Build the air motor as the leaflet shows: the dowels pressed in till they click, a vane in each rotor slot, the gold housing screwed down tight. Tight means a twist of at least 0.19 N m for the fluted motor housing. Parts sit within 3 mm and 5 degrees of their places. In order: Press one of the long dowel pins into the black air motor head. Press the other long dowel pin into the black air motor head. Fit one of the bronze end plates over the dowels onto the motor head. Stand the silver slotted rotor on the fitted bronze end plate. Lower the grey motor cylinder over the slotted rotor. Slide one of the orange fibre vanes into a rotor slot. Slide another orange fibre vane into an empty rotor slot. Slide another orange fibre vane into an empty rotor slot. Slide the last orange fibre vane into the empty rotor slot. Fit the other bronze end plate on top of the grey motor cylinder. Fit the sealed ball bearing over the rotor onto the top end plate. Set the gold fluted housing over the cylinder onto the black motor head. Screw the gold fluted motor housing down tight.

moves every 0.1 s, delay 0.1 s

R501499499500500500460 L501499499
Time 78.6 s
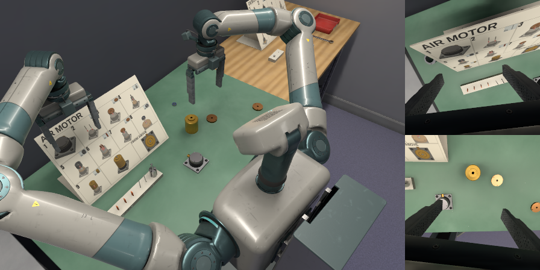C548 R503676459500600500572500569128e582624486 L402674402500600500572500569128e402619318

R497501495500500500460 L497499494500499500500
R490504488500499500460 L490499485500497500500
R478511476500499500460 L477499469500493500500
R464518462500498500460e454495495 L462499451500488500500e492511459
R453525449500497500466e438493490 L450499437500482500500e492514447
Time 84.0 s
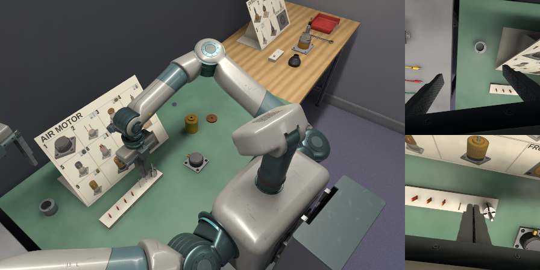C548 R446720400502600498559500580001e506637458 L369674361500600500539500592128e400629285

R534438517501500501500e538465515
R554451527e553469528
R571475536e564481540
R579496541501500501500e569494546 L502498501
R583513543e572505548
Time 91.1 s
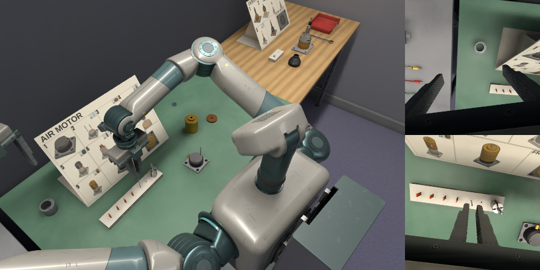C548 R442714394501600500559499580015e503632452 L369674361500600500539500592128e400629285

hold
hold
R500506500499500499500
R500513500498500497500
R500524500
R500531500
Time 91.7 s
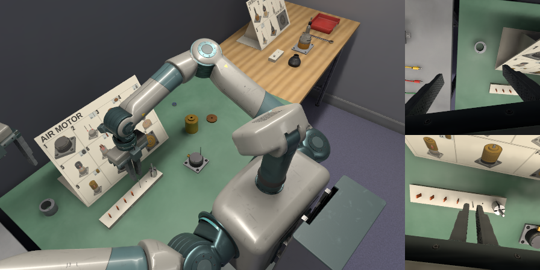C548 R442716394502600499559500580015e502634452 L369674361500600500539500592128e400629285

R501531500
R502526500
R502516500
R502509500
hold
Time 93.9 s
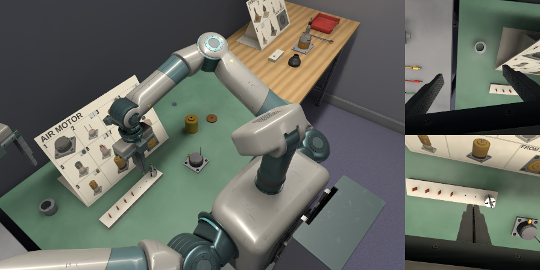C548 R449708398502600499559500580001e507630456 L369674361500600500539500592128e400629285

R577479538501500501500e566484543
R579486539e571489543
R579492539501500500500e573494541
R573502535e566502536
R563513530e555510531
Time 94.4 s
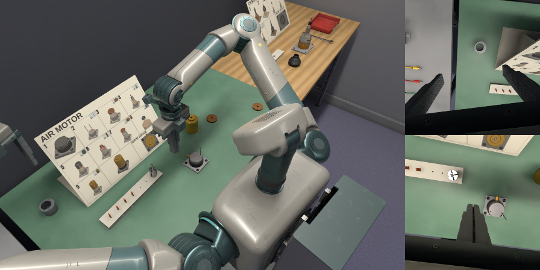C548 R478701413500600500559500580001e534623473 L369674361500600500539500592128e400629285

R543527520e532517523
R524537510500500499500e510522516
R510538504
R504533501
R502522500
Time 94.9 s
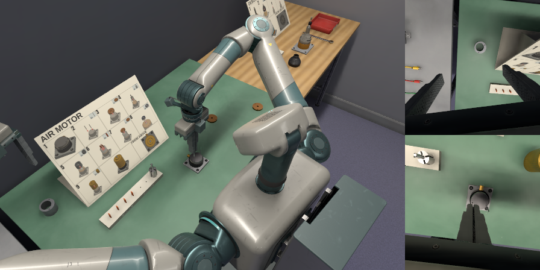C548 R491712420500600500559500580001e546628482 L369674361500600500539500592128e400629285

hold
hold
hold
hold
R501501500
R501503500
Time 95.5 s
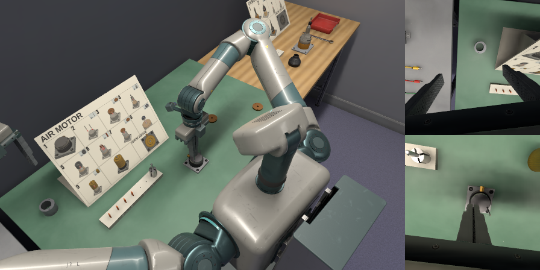C548 R491716420500600500559500580001e545631483 L369674361500600500539500592128e400629285

R502505500
R502507500
R502507500500500501500
R501506500
R501504499
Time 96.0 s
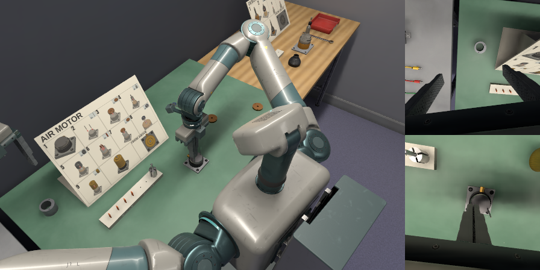C548 R491718420500600500559500580001e544633483 L369674361500600500539500592128e400629285

hold
hold
hold
R501502500
R501504500
R501506500
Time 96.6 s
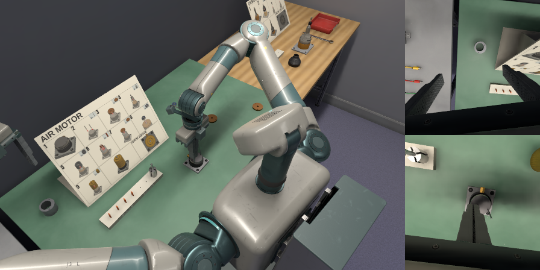C548 R491719420500600500559500580001e544633484 L369674361500600500539500592128e400629285

R501507500
R501507500
R501508500
hold
hold
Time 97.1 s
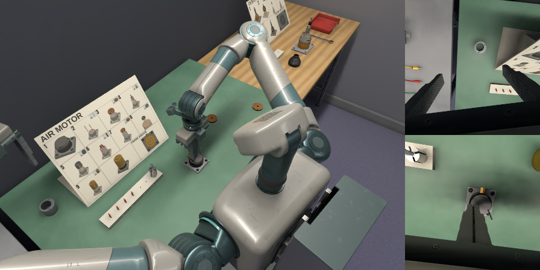C548 R491721420500600500559500580001e543635484 L369674361500600500539500592128e400629285

R501501500
R501499499
hold
R501498499
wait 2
R501498500500500500514
hold
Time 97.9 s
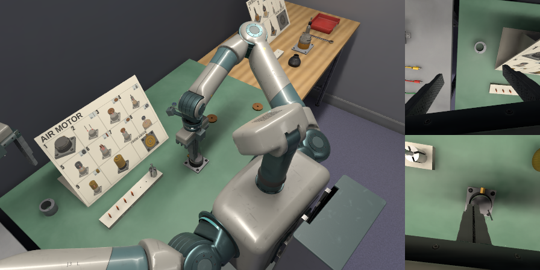C548 R491721420500600500559500580001e543635484 L369674361500600500539500592128e400629285

hold
R502500500
hold
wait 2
R501494500e501495498
R501487500e504491498
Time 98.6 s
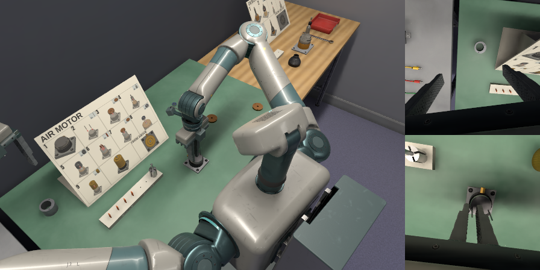C548 R491721420500600500559500580015e543635484 L369674361500600500539500592128e400629285

R501476500e507485496
R502466503500501501500e514483497
R507461517500507500500e529483502
R513461536500514500540e546487508
R519474557500523500540e560498515
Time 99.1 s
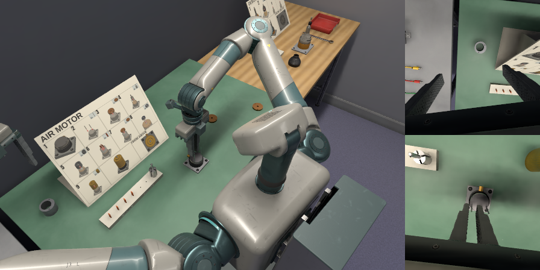C548 R492712421500600500561500579015e547629483 L369674361500600500539500592128e400629285

R524489572500530500540e567510519
R526503580500535500515e568518519
R527510583500539500500
R527514583501541500500
R527516583501542500500
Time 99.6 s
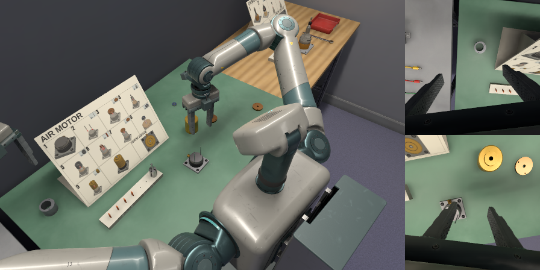C548 R499707447500600499586501551066e573632490 L369674361500600500539500592128e400629285

R527521583501541500500e549525507
R526528579501538500500e542524505
R523537567501533499500
R518543552501526499500
R511541533501519500500
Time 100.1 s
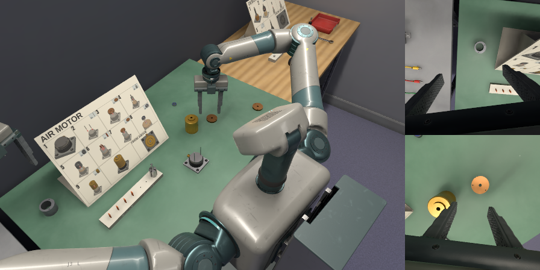C548 R509716478500600499600500500066e593642493 L369674361500600500539500592128e400630285

R506533518502512500500
R503521507
hold
hold
hold
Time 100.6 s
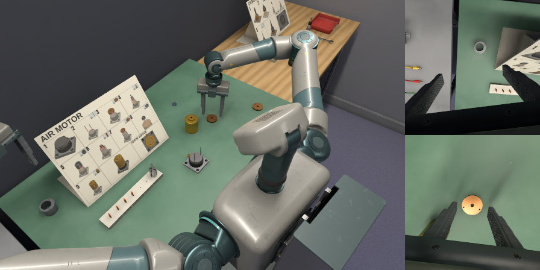C548 R511728487500600500598500482066e595648494 L369674361500600500539500592128e400629285

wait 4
R500499500
hold
hold
hold
R501499499
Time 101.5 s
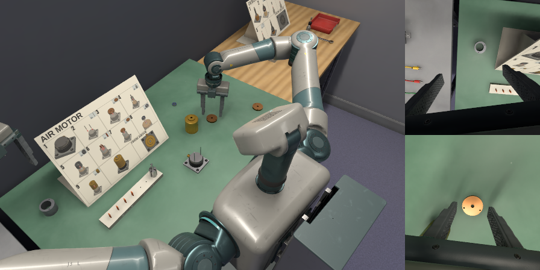C548 R511729487500600501598500482066e595648495 L369674361500600500539500592128e400629285

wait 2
R501506499
R501514499500501500500
R501520499
R501522499
R500516499
hold
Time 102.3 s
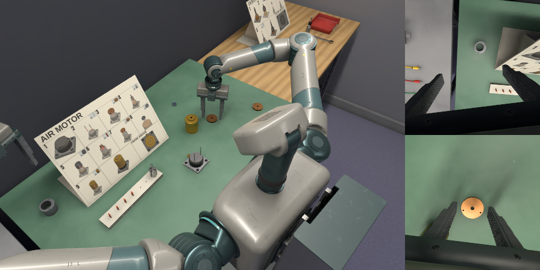C548 R511734487500600500598500481066e594651495 L369674361500600500539500592128e400629285

hold
hold
hold
R501499500500500500460
R501499500500500500460
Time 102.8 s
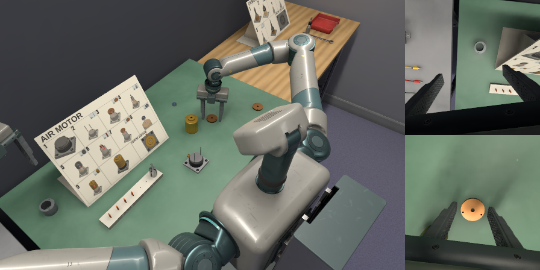C548 R511736487500600501598500481066e594652495 L369674361500600500539500592128e400629285

R501499500500500500460
R501499500500500501490
R501499500500500501490
R501499499500500500490
hold
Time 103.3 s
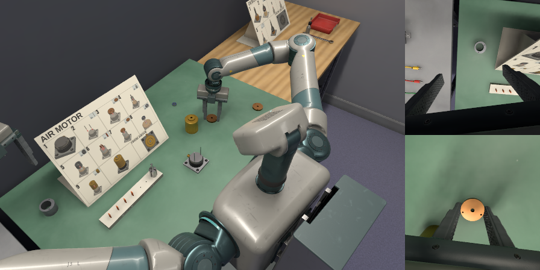C548 R511736487500600500598500481049e594652495 L369674361500600500539500592128e400629285

hold
hold
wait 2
R501495500
R501489499500499500500e499494499
R499474495500495501500e500486497
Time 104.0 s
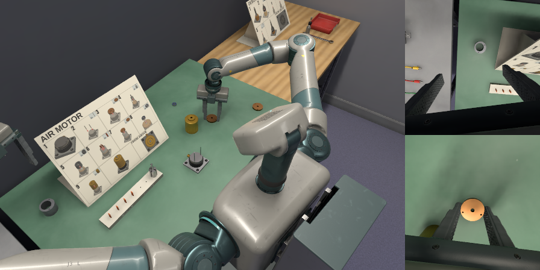C548 R511736487500600500598500481049e594652495 L369674361500600500539500592128e400629285

R497459487500489500500
R493449470500480500500
R488447453500472500500
R483454437500466500500e470471494
R480464427500461500500e460470493
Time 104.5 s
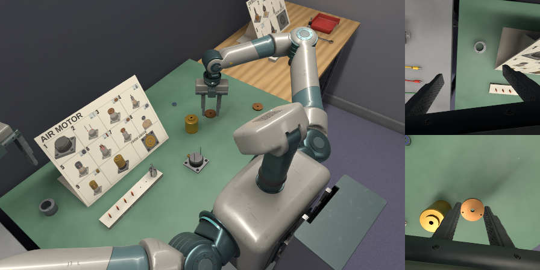C548 R508720477499600501600500503049e593645494 L370673361500600500539500592128e400629285

R479472421500458499500
R479477418499457499500
R479480416499458499500
R479483417499460500500e436478485
R480490422499466500500e436480483
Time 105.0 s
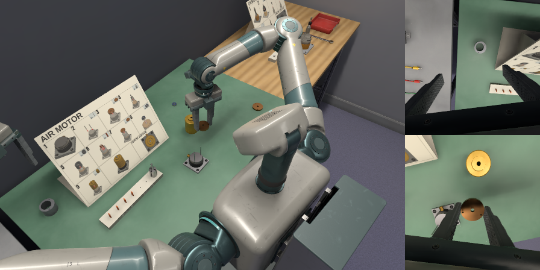C548 R500709447500600501583499556049e575634491 L369674361500600500539500592128e400629285

R482496431499473500500e440485482
R487505449499481500500e453494487
R492510467499488500500
R497510483499493500500
hold
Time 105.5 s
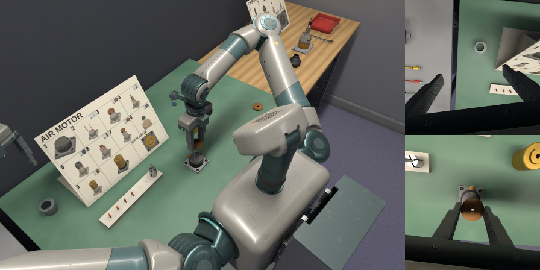C548 R494710425500600501562499579049e553628484 L369674361500600500539500592128e400629285

hold
R501500499
hold
hold
hold
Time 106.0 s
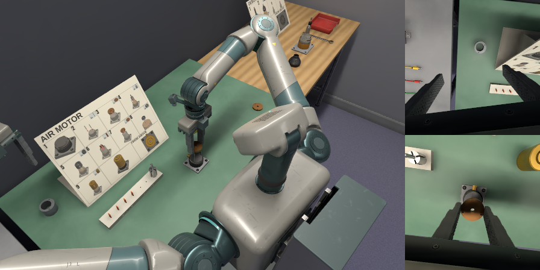C548 R494711424500600501560499580049e551629484 L369674361500600500539500592128e400629285

hold
R502499500
R502499501
hold
hold
R502499500
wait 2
R501501500
R501503500
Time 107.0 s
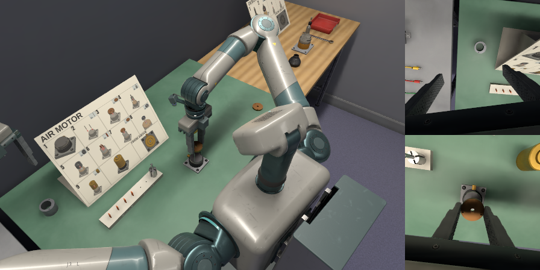C548 R494711424500600501560499580049e551629484 L369674361500600500539500592128e400629285

R501505500
R502506499
R502506499
R502505500
R501504500
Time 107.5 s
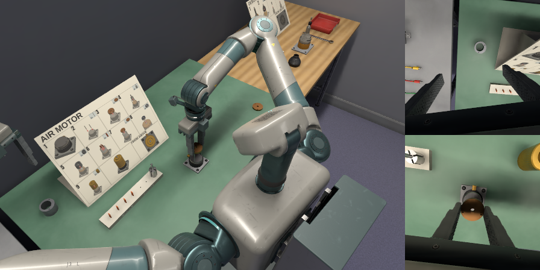C548 R494713424500600501560499580049e551630484 L369674361500600500539500592128e400629285

hold
hold
hold
hold
R502504500
R502510500
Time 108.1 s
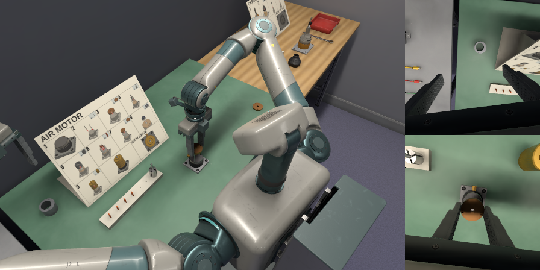C548 R494714424500600501560499580049e550631485 L369674361500600500539500592128e400629285

R502516500
R501518500
R501519500500500501500e495511503
R502518499e495510502
R502517500e496509502
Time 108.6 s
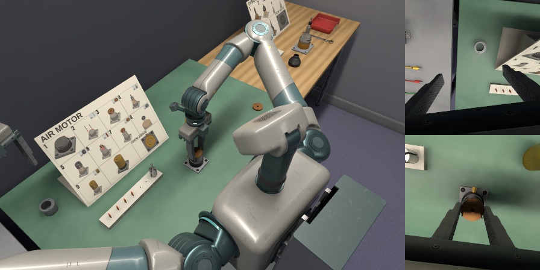C548 R494721424500600501560499580049e549634486 L369674361500600500539500592128e400629285

R502514500
R501511500
R501508500
hold
hold
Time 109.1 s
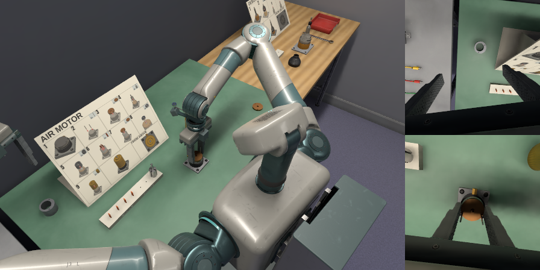C548 R494726424500600501560500580049e547637486 L369674361500600500539500592128e400629285

hold
R501500499500500500510
hold
hold
hold
R502499500
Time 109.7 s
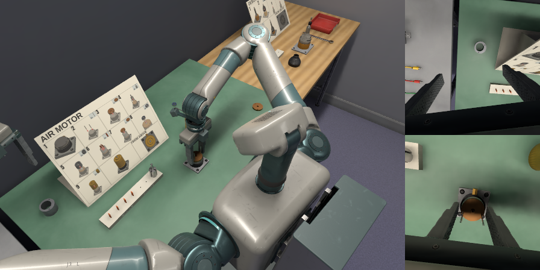C548 R494726424500600501560500580059e547637486 L369674361500600500539500592128e400629285

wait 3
R501490500
R501478500
R501462500
R499451499e512473492
R486448494500496500500e499472487
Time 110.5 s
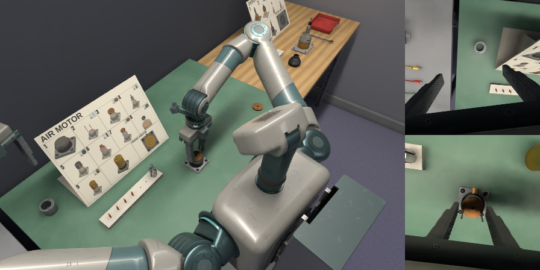C548 R494721424500600501560500580059e548635486 L369674361500600500539500592128e400629285

R469452488500492500464e480476481
R450465480500487500500e457486476
R436479475500483500500e442496472
R429491471500481500500e434504469
R428498471500480500500e433510467
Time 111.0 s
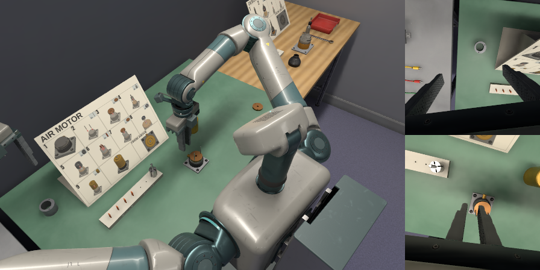C548 R481705419500600501551500586023e540626478 L369674361500600500539500592128e400629285

R434504473500483500500e439514469
R443509477500486501500e448516472
R459512484500490501500e463516480
R474514490e476514488
R487510495
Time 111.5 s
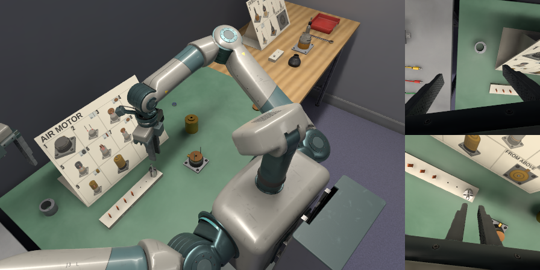C548 R456706409501600500531499595023e518630466 L369674361500600500539500592128e400629285

hold
R499502499500499501500
hold
hold
hold
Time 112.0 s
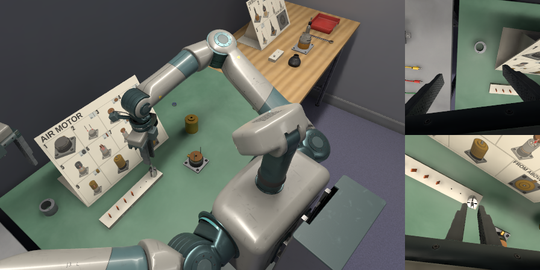C548 R452709407500600500528500596023e514632465 L369674361500600500539500592128e400629285

R502504500
R502511501
R502520501
R502526501
R501526500
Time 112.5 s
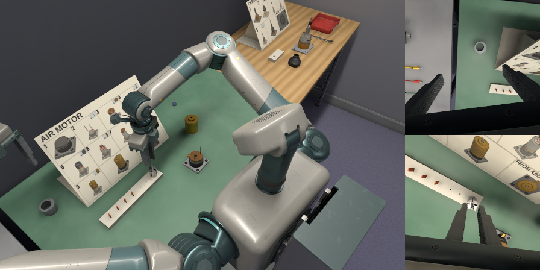C548 R452713408500600500528500596023e514634465 L369674361500600500539500592128e400629285

R502522499
hold
R502507499
hold
hold
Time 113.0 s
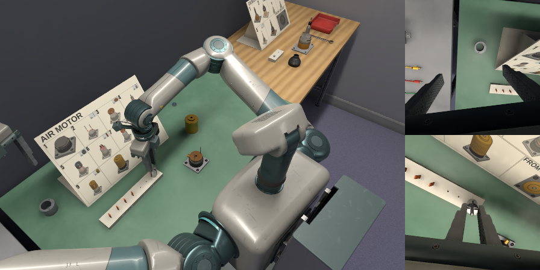C548 R453720408500600500528500596023e513639466 L369674361500600500539500592128e400629285

hold
R501499500500500501477
hold
hold
hold
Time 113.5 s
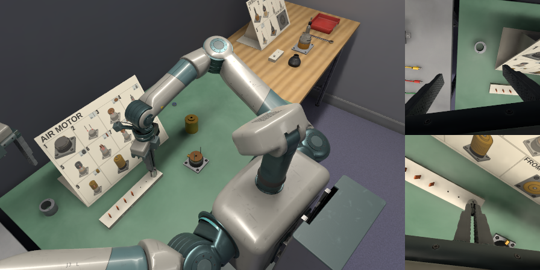C548 R453720407500600500528500596007e513639466 L369674361500600500539500592128e400629285

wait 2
R501487500
R504475501500501500500e506485498
R516460506500504500500
R532452513500509500500
R551453521500513500500
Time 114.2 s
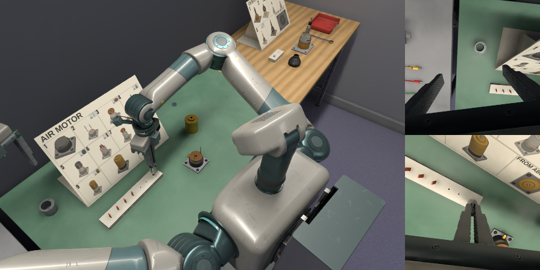C548 R454713408500600500530500595007e515635466 L369674361500600500539500592128e400629285

R565460526500517500500e562472527
R574469529500519500500e570476529
R577475530500519499500e575481529
R574485528500517499500e571489526
R565495525500514499500e563498523
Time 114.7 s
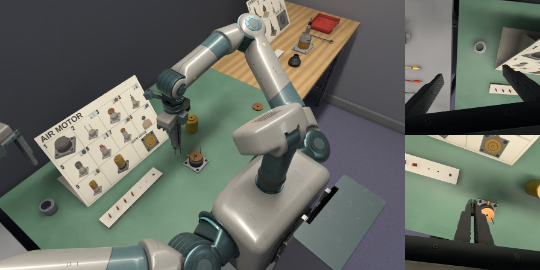C548 R479699419498600500551500586007e538624476 L369674361500600500539500592128e400629285

R546512517500509499500e540507518
R526525510e517514513
R511530504e501516509
R504526501
R503516500
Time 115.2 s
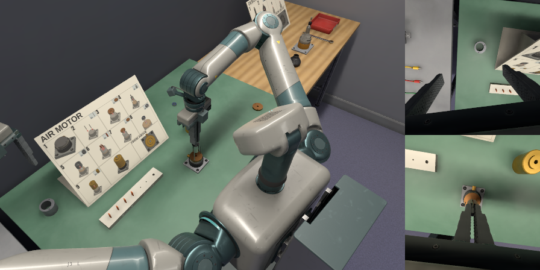C548 R493705425499600501559500581007e553626483 L369674361500600500539500592128e400629285

R502508499
hold
hold
hold
hold
hold
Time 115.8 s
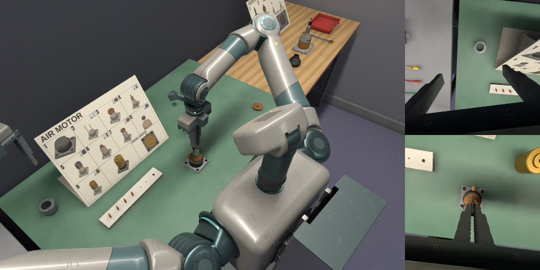C548 R493708425499600501559500581007e552628484 L369674361500600500539500592128e400629285

R502500500
R502502500
R501505500
R501506500
R501505500
R501504500
